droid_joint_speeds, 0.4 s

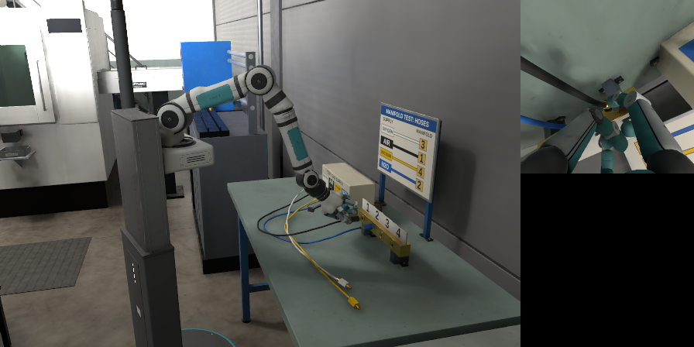R joints 40 62 99 -31 -26 14, 604 -383 74, 64 -24 -72, 68 -26 69, 38, tips 0 28 100, 10 -2 144, 16 21 108, -16 22 108, -12 -5 146. Torso joints 907. Base. Camera -529 -1546 776, 50 81 -30, 84 -53 -2

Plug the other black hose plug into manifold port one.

[0.01, 0.05, -0.09, -0.14, -0.02, 0.09, 0.76, 0.000, 0.000, 0.000, 0.000, 0.000, 0.000, 0.000, 0.000, 0.000, 0.000, 0.000, 0.000, 0.000, 0.000, 0.000, 0.000, 0.000, 0.000, 0.000]
